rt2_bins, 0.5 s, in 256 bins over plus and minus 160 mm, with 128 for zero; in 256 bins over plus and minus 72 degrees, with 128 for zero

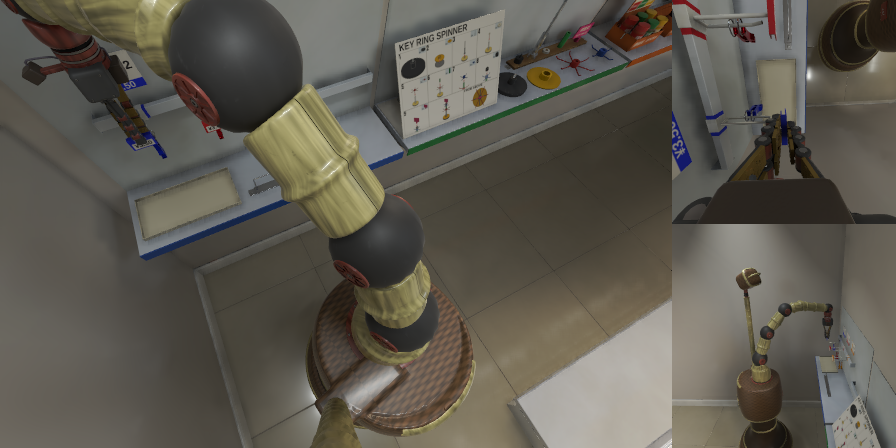R 668 212 322, 2 6 -100, -98 20 -1, 8. Base. Camera 28 155 826, 35 -28 -89, -61 -79 0

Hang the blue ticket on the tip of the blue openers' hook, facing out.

0 134 126 123 128 128 128 243 128 128 128
